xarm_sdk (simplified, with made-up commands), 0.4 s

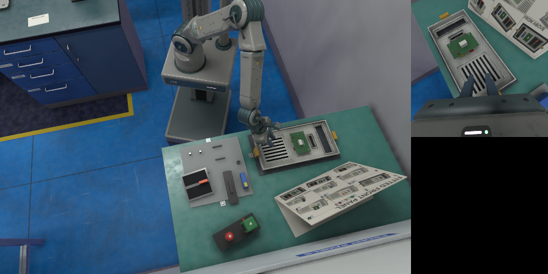R 425 451 110, 4 56 -83, 100 -8 0, 26. Base. Camera 878 271 1176, -36 -10 -93, -19 98 -3
arm.set_servo_cartesian([424.6, 451.0, 109.6, -179.9, -34.4, 85.6])
arm.set_gripper_position(199)
base.move(0.0, 0.0, 0.0)

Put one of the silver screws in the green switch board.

arm.set_servo_cartesian([452.9, 348.5, 111.0, -180.3, -34.2, 68.9])
